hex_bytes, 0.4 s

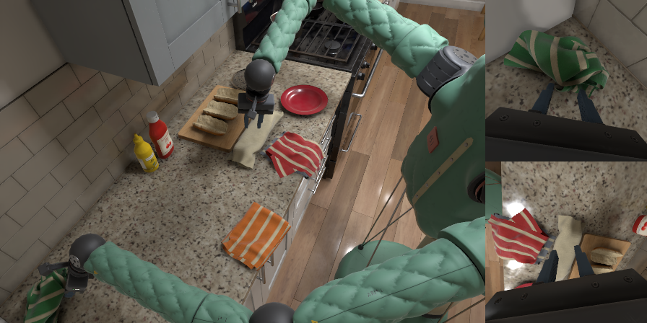R -26 733 777, -15 98 9, -99 -15 -3, 32. L -577 889 312, -60 79 -12, -19 0 98, 46. Base. Camera 1366, -6 76 64, 100 8 0

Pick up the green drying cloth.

7FC803804800800800B5E8027F493580881A7F7959800800800
